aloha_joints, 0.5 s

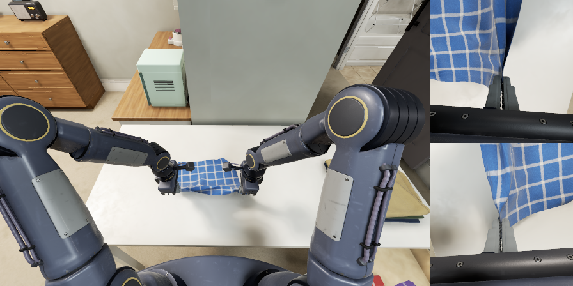R joints -18 40 -9 116 -16 24 -65, 414 -103 894, 6 14 -99, 100 0 6, 2. L joints 8 38 15 117 -44 31 -49, 415 145 894, 5 -14 -99, -100 0 -5, 2. Torso joints 566. Base. Head 0 49. Camera 51 1 1578, 66 0 -75, 0 -100 0
[0.141, 0.664, 0.258, 2.035, -0.766, 0.548, -0.849, 0.02, -0.309, 0.700, -0.157, 2.023, -0.283, 0.421, -1.133, 0.02, 0.566, 0.000, 0.000, 0.000, 0.001, 0.849]

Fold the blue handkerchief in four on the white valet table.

[-0.129, 0.696, -0.108, 2.253, -1.079, 0.161, -0.492, 0.00, -0.428, 0.770, -0.290, 2.237, -0.337, 0.083, -1.042, 0.00, 0.566, 0.000, 0.000, 0.000, 0.000, 0.849]
